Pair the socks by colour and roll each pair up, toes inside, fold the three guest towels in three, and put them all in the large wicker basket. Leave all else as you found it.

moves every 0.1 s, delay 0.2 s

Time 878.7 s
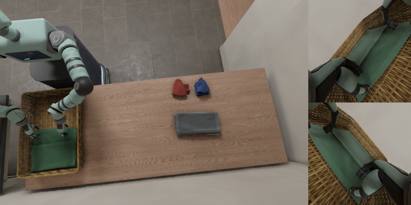C578 R301785262502600493524493403032t512517604i518562605m503562605e241693300 L350785265500600493508507599033t512483604i518438605m504438605e410704318

hold
hold
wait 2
R500499500 L500499500
R500499499
hold
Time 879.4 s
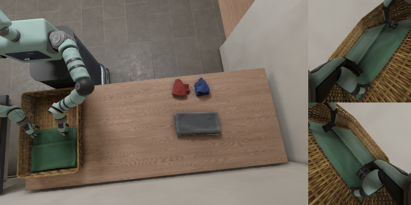C578 R301785262502600494524494403032t512517604i518562605m503562605e241693300 L350785265500600493508507599033t512483604i518438605m504438605e410704318

hold
hold
R500501501 L500501501
R500505501 L500505501
R500505501 L500505501
R499502502 L500503500
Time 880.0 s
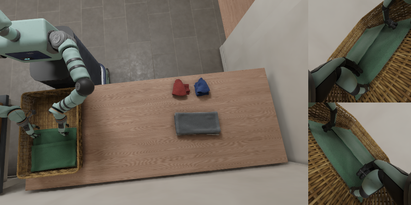C578 R301787261502600494524494403032t512517604i518562605m503562605e241694300 L350787265500600493509507599033t512483604i518438605m504438605e410705318

R499500502 L500503501
L499502501
R500499501 L499501501
R500500501 L500500501
R500500501 L500500501
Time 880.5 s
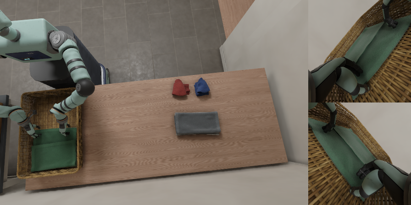C578 R301788262502600494524494403032t512517604i518562605m503562605e241695299 L350789265500600493508507599033t512483604i518438605m504438605e410707317

R500500501t501501500m500499500 Lt501499500
R500501501t501503500i500499500 Lt501497500i500502500m500501500
R500501501t501508499i500496500m500497500 L500499501t501492499i500505500m500503500
Rt500501500i501500500m500499500 L500500501t500499500i500501500m500501500
R500500500t500506499i500496499m500497499 Lt500494499i500504499m500503499
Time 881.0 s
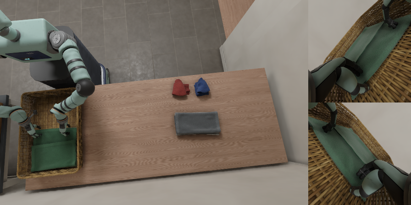C578 R301789262502600494524494403029t513519604i518561605m503561605e241696299 L350789265500600493508507599029t513480604i518439605m504439605e410707317

Rt500498500i500501500m500499500 Lt501488497i499509498m500505499
R499500501t500504500i500497500m500498500 Lt501484496i499511498m500506499
R499501501t501508498i500494499m500497499 Lt501488497
Rt501512497i500491498m500496499 Lt500496499i500504499m500503500
Rt500508498i499493499m500496499 L500500501t499502501
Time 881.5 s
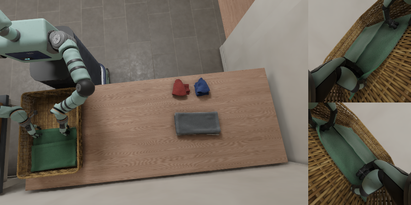C578 R301790261502600494524493403021t513524604i518558605m503558605e241697299 L350790265500600493508507599006t514466601i517449604m504444604e410707317

Rt500501500i500498500m500498500 Lt499505502i501499501
R500500501t499497502 Lt499505502i500498501
Rt499496502i500501501m500500501 Lt499504502m500500501
Rt500496501i500502501 Lt500503501i500498501
Ri500501501 Lt500502501i500498501
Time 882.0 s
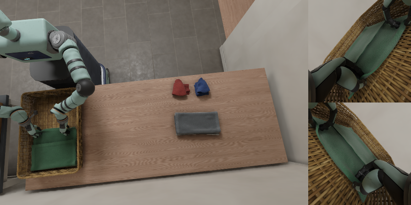C578 R301790261502600493524493403013t513529603i518553604m503555604e241697299 L350790265500600493509507599011t513471603i517449604m504446604e410708317

R500501501t500498500 Lt500502500i500497501
Rt500497501i500502501 Lt500504501i500496501m500499501
Rt500496501i500504501m500501501 L500501500t500505501i500495501m500498501
Rt500496501 Lt500505501
Rt500495501m500502501 L500500501t500505501i501495501
Ri500504500 Lt500506500m500497500
